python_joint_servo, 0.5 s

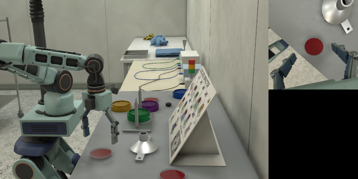R joints 116 61 98 126 -61 79 -53, 272 -270 930, 1 1 -100, 89 -46 0, 123. Torso joints 305. Base. Camera 532 -1381 1442, -11 95 -28, 99 10 -4
arm.servo_j([2.026, 1.058, 1.705, 2.194, -1.071, 1.371, -0.933])
arm.gripper.move(0.123)
torso.move(0.305)
base.move(0.000, 0.000, 0.000)

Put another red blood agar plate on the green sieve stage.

arm.servo_j([2.018, 1.080, 1.634, 2.211, -1.139, 1.331, -0.930])
